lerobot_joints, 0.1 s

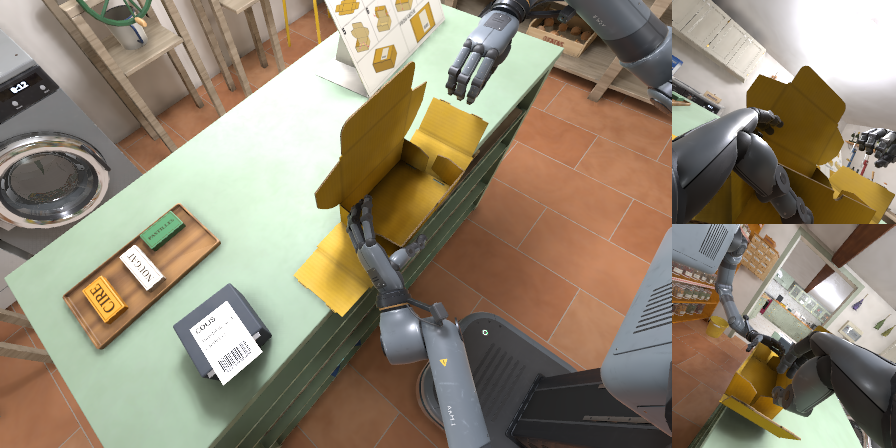R joints 21 53 4 107 117 -91 -51, 491 -216 180, -2 42 -91, 0 91 42, 22, tips 17 31 122, 25 68 124, 6 71 124, -15 72 121. L joints -11 41 -38 121 42 18 48, 471 54 75, 31 -95 -7, -86 -25 -45, 96, tips 17 21 117, 30 -114 119, 6 -115 120, -19 -118 115. Torso joints 647. Base. Camera 311 339 646, 37 -32 -87, -75 -65 -8
{"right_j1.pos": 21.3, "right_j2.pos": 52.7, "right_j3.pos": 3.7, "right_j4.pos": 106.9, "right_j5.pos": 117.0, "right_j6.pos": -90.7, "right_j7.pos": -51.5, "right_grip.pos": 23, "right_thumb_x.pos": 17.3, "right_thumb_y.pos": 31.0, "right_thumb_z.pos": 121.6, "right_index_x.pos": 25.5, "right_index_y.pos": 67.9, "right_index_z.pos": 123.5, "right_middle_x.pos": 5.6, "right_middle_y.pos": 71.0, "right_middle_z.pos": 123.7, "right_ring_x.pos": -14.8, "right_ring_y.pos": 71.7, "right_ring_z.pos": 121.1, "left_j1.pos": -10.6, "left_j2.pos": 40.6, "left_j3.pos": -37.7, "left_j4.pos": 120.6, "left_j5.pos": 41.6, "left_j6.pos": 18.0, "left_j7.pos": 47.6, "left_grip.pos": 100, "left_thumb_x.pos": 16.8, "left_thumb_y.pos": 21.5, "left_thumb_z.pos": 117.3, "left_index_x.pos": 29.9, "left_index_y.pos": -113.8, "left_index_z.pos": 118.8, "left_middle_x.pos": 5.6, "left_middle_y.pos": -114.8, "left_middle_z.pos": 119.9, "left_ring_x.pos": -19.1, "left_ring_y.pos": -117.6, "left_ring_z.pos": 114.8, "t1.pos": 646.7, "forward.pos": 0.0, "left.pos": 0.0, "turn_left.pos": 0.0}

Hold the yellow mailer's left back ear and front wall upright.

{"right_j1.pos": 21.2, "right_j2.pos": 52.2, "right_j3.pos": 3.8, "right_j4.pos": 105.4, "right_j5.pos": 117.5, "right_j6.pos": -91.0, "right_j7.pos": -52.4, "right_grip.pos": 33, "right_thumb_x.pos": 17.1, "right_thumb_y.pos": 22.2, "right_thumb_z.pos": 123.7, "right_index_x.pos": 25.8, "right_index_y.pos": 71.2, "right_index_z.pos": 124.6, "right_middle_x.pos": 5.6, "right_middle_y.pos": 71.3, "right_middle_z.pos": 124.3, "right_ring_x.pos": -15.0, "right_ring_y.pos": 71.6, "right_ring_z.pos": 121.2, "left_j1.pos": -10.4, "left_j2.pos": 40.6, "left_j3.pos": -37.7, "left_j4.pos": 120.0, "left_j5.pos": 42.7, "left_j6.pos": 17.1, "left_j7.pos": 48.9, "left_grip.pos": 100, "left_thumb_x.pos": 16.8, "left_thumb_y.pos": 20.4, "left_thumb_z.pos": 117.3, "left_index_x.pos": 29.4, "left_index_y.pos": -113.4, "left_index_z.pos": 118.8, "left_middle_x.pos": 5.6, "left_middle_y.pos": -115.0, "left_middle_z.pos": 119.5, "left_ring_x.pos": -18.1, "left_ring_y.pos": -112.6, "left_ring_z.pos": 117.8, "t1.pos": 646.3, "forward.pos": 0.0, "left.pos": 0.0, "turn_left.pos": 0.0}
